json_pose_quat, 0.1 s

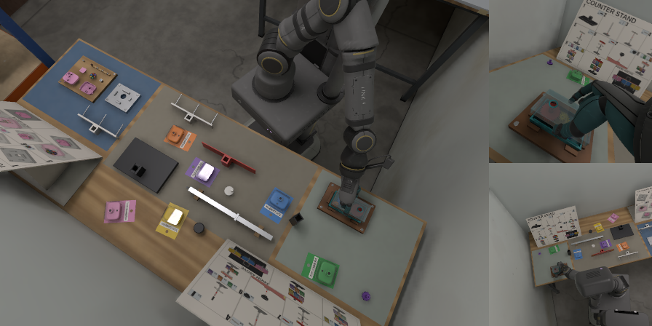R 183 462 854, -12 39 -92, 95 31 1, 32, tips 13 9 105, 13 70 105, 5 37 53. Base. Camera 493 375 1640, -20 -26 -95, -75 66 -2
{"arm": {"position": [0.183, 0.462, 0.854], "rotation": [0.164, -0.574, -0.793, -0.124], "gripper": 0.032, "thumb": [0.013, 0.009, 0.105], "index": [0.013, 0.070, 0.105], "middle": [0.005, 0.037, 0.053]}, "base": [0.000, 0.000, 0.000]}

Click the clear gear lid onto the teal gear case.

{"arm": {"position": [0.184, 0.463, 0.853], "gripper": 0.017, "thumb": [0.014, 0.026, 0.103], "index": [0.014, 0.053, 0.103]}}
